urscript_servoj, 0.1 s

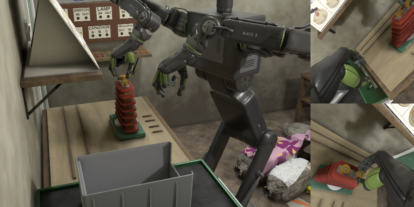R joints 120 24 -109 114 80 -91 117, 456 -89 222, 0 0 -100, 86 -51 1, 17, tips 15 30 124, 24 62 125, 7 63 125, -10 42 56, -22 42 51. L joints 113 63 -98 111 95 -62 15, 475 217 254, 0 0 -100, -82 58 0, 35, tips 15 -22 125, 24 -72 125, 6 -72 125, -10 -40 66, -21 -39 60. Torso joints 465. Base. Camera 1092 956 630, -55 -73 -40, -80 61 -1
servoj([2.0976, 0.4143, -1.8986, 1.9926, 1.3880, -1.5863, 2.0505]) # right
rq_move(209) # right
set_thumb([0.015, 0.030, 0.124]) # right
set_index([0.024, 0.062, 0.125]) # right
set_middle([0.007, 0.063, 0.125]) # right
set_ring([-0.010, 0.042, 0.056]) # right
set_little([-0.022, 0.042, 0.051]) # right
servoj([1.9789, 1.0934, -1.7153, 1.9384, 1.6637, -1.0841, 0.2648]) # left
rq_move(163) # left
set_thumb([0.015, -0.022, 0.125]) # left
set_index([0.024, -0.072, 0.125]) # left
set_middle([0.006, -0.072, 0.125]) # left
set_ring([-0.010, -0.040, 0.066]) # left
set_little([-0.021, -0.039, 0.060]) # left
set_torso([0.465])
set_base([0.000, 0.000, 0.0000])

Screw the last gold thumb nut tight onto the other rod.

servoj([2.1063, 0.2608, -1.9431, 1.8024, 1.5980, -1.7468, 2.3914]) # right
rq_move(248) # right
set_thumb([0.017, 0.050, 0.118]) # right
set_index([0.022, 0.054, 0.122]) # right
set_middle([0.006, 0.055, 0.122]) # right
set_ring([-0.010, 0.043, 0.055]) # right
set_little([-0.021, 0.041, 0.052]) # right
servoj([1.9780, 1.0932, -1.7160, 1.9401, 1.6616, -1.0822, 0.2669]) # left
set_index([0.024, -0.071, 0.125]) # left
set_ring([-0.010, -0.041, 0.065]) # left
set_little([-0.022, -0.040, 0.059]) # left
set_torso([0.466])
set_base([0.000, 0.000, 0.0001])
